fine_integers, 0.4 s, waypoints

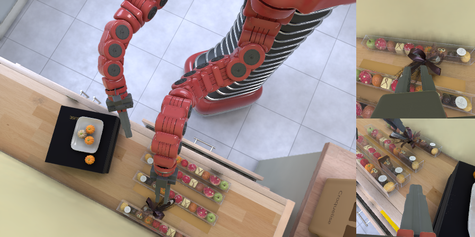R 624 404 105, 3 82 -57, 100 -4 0, 0. L 563 645 98, 26 66 -70, 91 -42 -6, 17. Camera 495 573 1029, -5 -19 -98, -97 25 1
62380,40368,10529,-16804,-16171,-8723,0,56332,64538,9843,-21556,-13400,-8500,1700

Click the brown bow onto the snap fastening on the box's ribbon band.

62348,40396,10532,-16804,-16171,-8725,0,57572,61690,8221,-20987,-10735,-7932,2000
